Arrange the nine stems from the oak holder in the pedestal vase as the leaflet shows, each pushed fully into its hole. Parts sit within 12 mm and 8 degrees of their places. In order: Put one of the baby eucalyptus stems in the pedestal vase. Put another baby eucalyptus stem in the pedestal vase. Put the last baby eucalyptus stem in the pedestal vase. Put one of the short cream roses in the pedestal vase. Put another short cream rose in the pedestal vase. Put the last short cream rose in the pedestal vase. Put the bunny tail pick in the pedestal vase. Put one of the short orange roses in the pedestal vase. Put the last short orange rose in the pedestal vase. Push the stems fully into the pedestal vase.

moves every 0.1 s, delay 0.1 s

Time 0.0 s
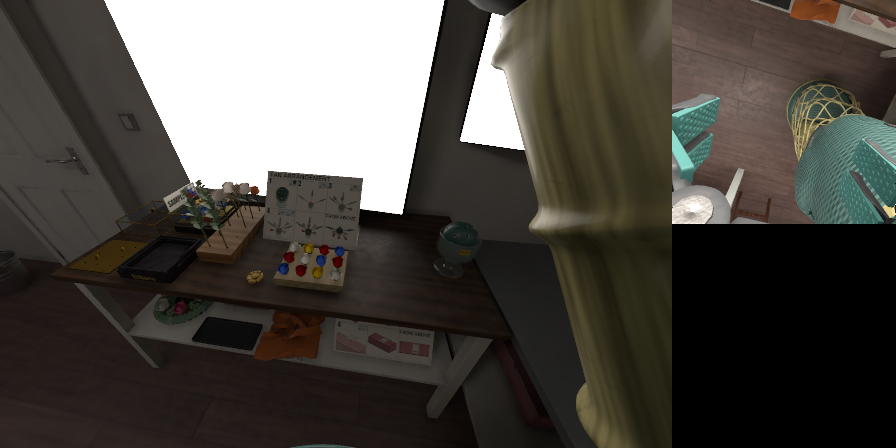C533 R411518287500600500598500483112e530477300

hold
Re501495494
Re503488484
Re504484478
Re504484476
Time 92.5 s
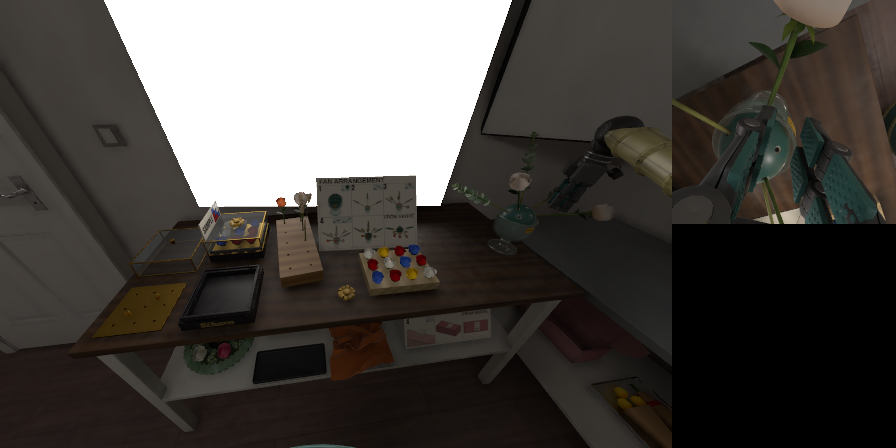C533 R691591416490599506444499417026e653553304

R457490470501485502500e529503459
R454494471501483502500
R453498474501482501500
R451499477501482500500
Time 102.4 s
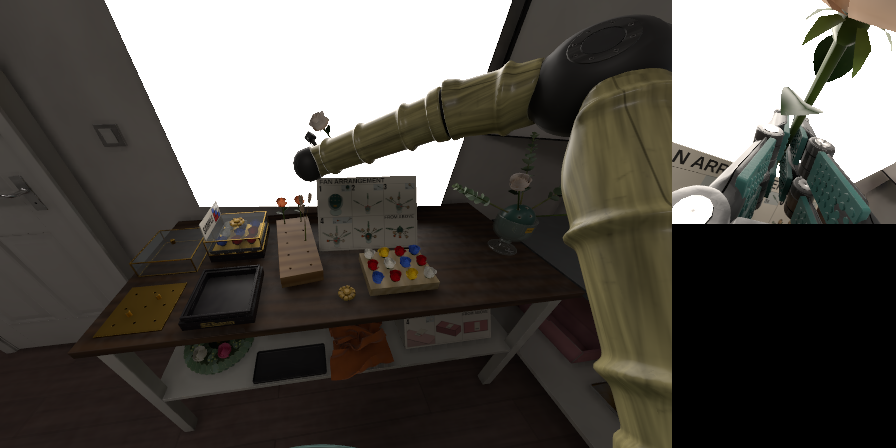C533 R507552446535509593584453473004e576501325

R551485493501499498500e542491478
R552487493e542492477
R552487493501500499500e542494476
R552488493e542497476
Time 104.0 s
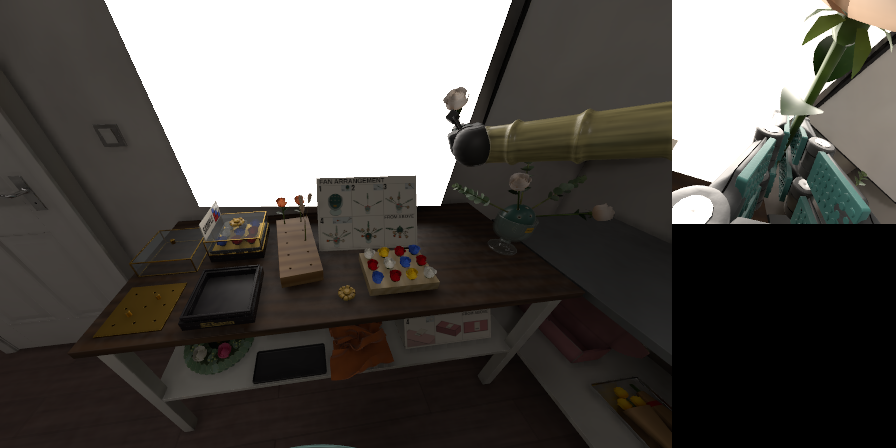C533 R601538432534508594586457472004e644505280

R553504494500502505500e526518477
R553505494500502506500e524518478
R553507494500503507500e522519478
R552508494500503507500e520519480
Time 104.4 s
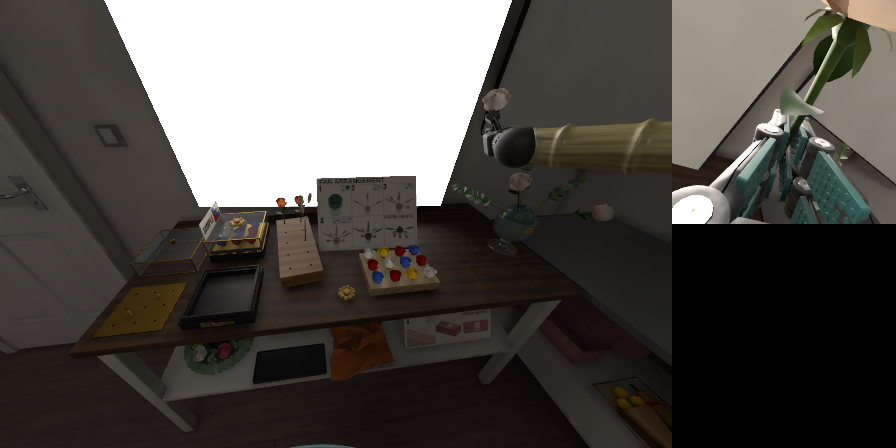C533 R624540429536511593588464470004e655513269

R551511494500503508500e519520482
R551514494500504510500e518520483
R550518495500504511500e516521486
R549520496500504511500e514520488
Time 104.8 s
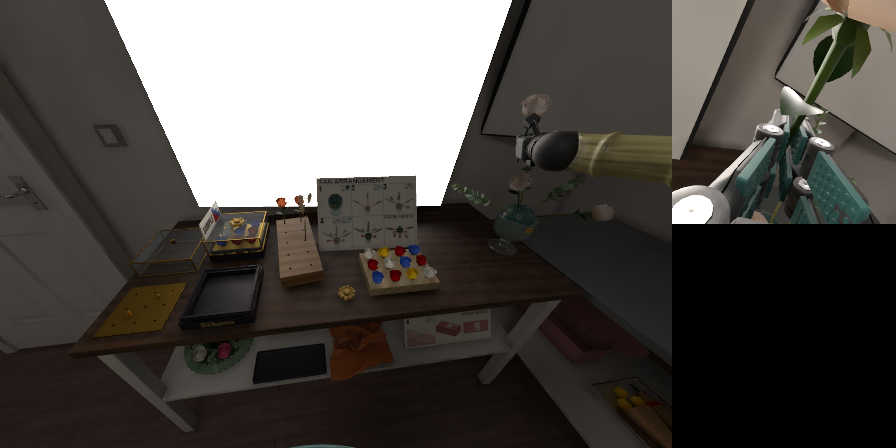C533 R648545426539515591591476465004e664522261

R546525496500505513500e513521490
R543530496500506515500
R537537498500506516500
R530541499500506516500
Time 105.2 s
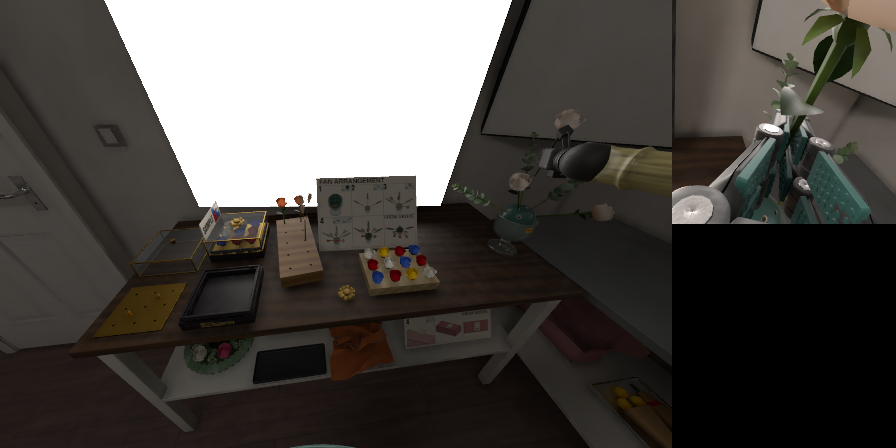C533 R669556424542523588591494458004e669531256

R521543499501506515500
R513541499501504512500e507521503
R508532499500503508500e505516502
R505522499500501504500e503511501
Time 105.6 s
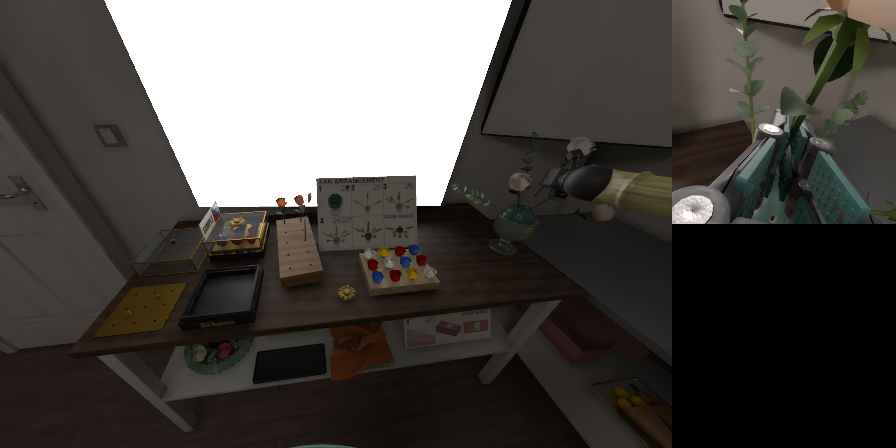C533 R679575424543532585586515451004e673539257

R501510499
R500502499500500500500
hold
hold
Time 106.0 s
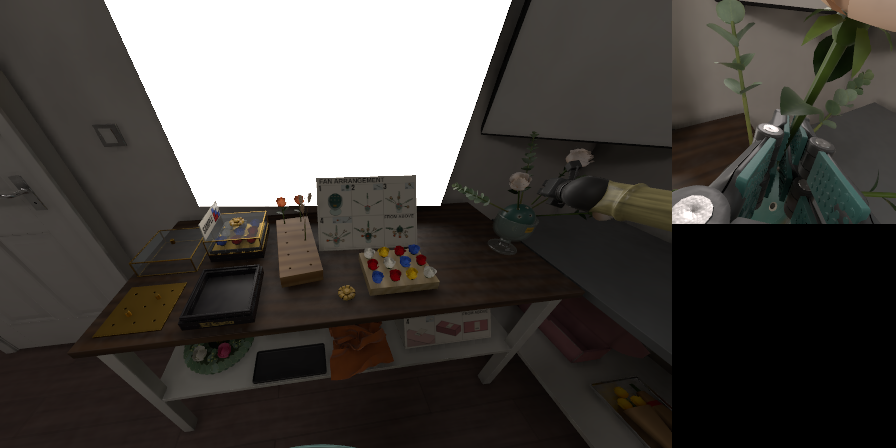C533 R681581423542533584585518450004e673542257

hold
hold
R498499500
R497499500
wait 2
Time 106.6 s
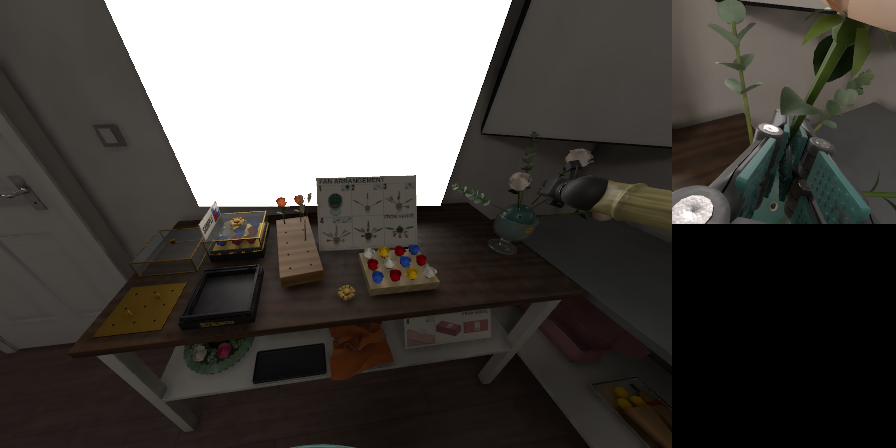C533 R680581423542533584585518450004e673542257

hold
R499502501
R498505502
R498506503
R499506502500500501500
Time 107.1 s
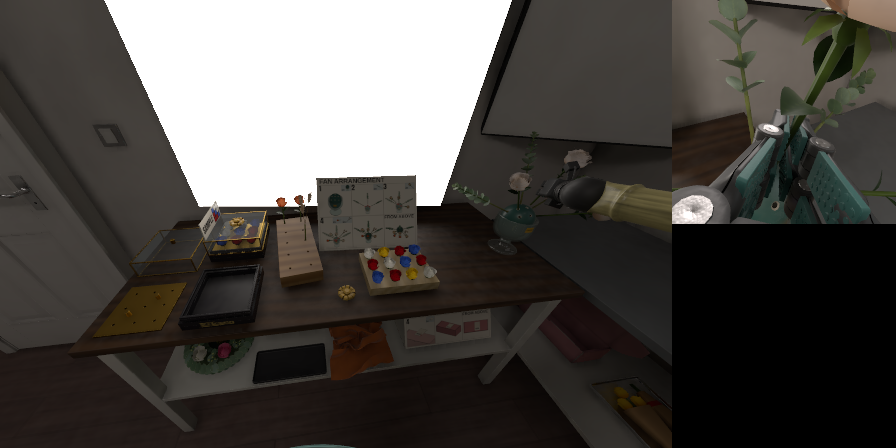C533 R680582424542533584585518450004e673542258

R499506502
R498507502
R498509503
R498512503
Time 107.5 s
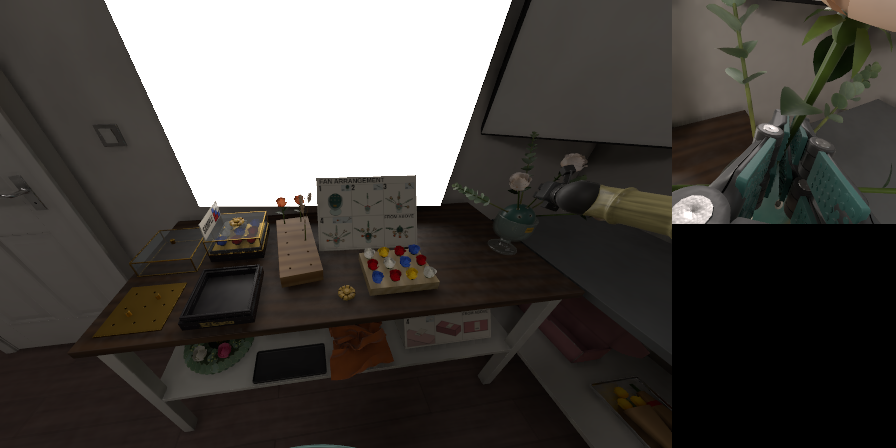C533 R680585425542533584585519450004e673543260

R498514504
R498514504
R498511503
R498509502
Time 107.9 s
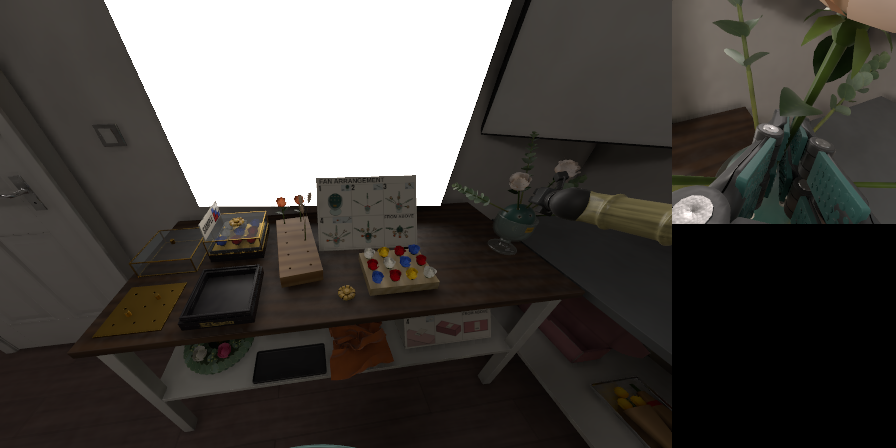C533 R680591427542533584585519450004e673544262

R498506502499500500500
R498505501
hold
R499502500
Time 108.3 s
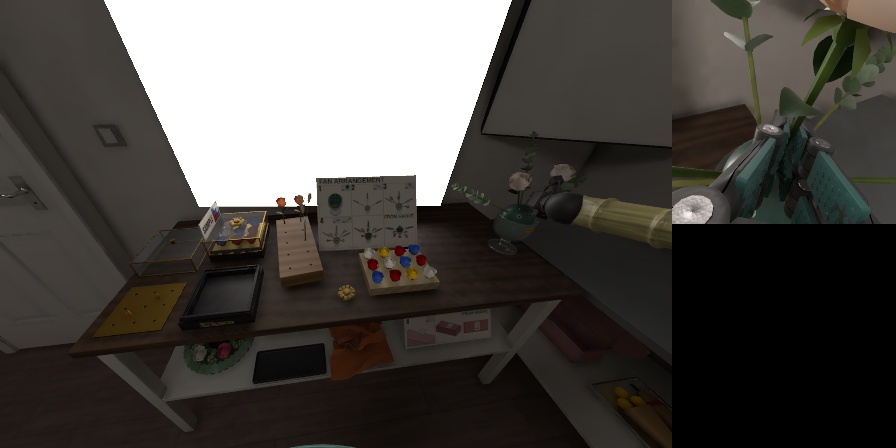C533 R679594428542533584585518450004e672545264

hold
hold
R499502500499500500520
hold
hold
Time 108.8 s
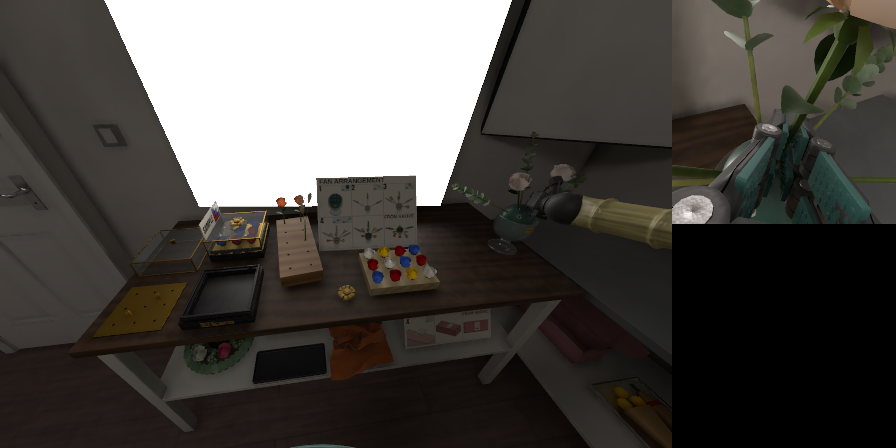C533 R679594428542534584585518450013e672545264

hold
hold
hold
hold
R495496491
